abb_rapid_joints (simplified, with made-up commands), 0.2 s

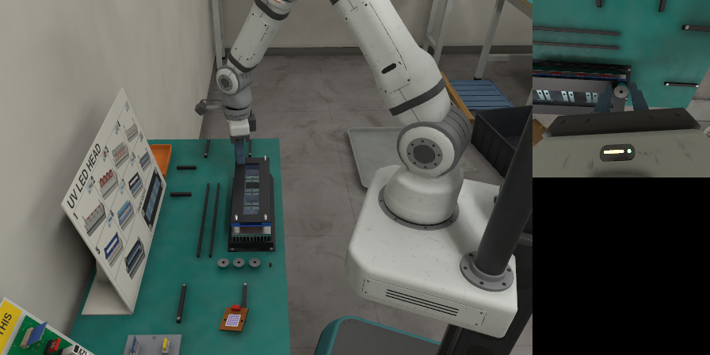R joints 12 34 116 -1 30 139, 519 -100 897, -1 -1 -100, 50 -87 0, 32. Torso joints 541. Base. Camera 86 811 1600, 29 -74 -61, -93 -36 -1
MoveAbsJ [12.1,33.8,116.4,-0.8,30.2,138.5], v10, fine, tool0;
g_MoveTo 32.3;
Set_torso [540.8];
Set_base [0.0,0.0,0.0];

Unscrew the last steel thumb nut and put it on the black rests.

MoveAbsJ [12.3,33.8,116.5,0.0,30.0,119.2], v20, fine, tool0;
g_MoveTo 0.3;
